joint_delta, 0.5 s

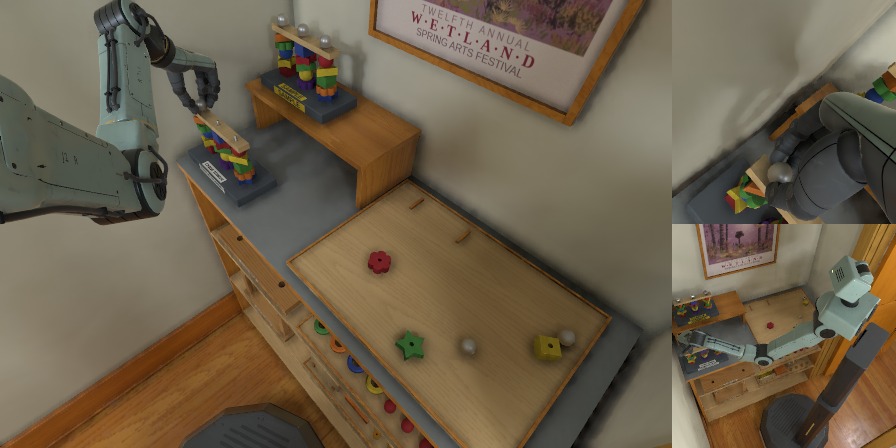R joints -36 33 80 -25 -85 40, 672 349 177, 0 0 -100, 99 -13 0, 19, tips 20 36 148, 31 74 150, 8 75 150, -14 49 73. Torso joints 833. Base. Camera 55 -283 678, 59 25 -76, 39 -92 0

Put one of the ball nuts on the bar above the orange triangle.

R507492517524511456501t500499500i500501500m500501500r500500500 B500500500
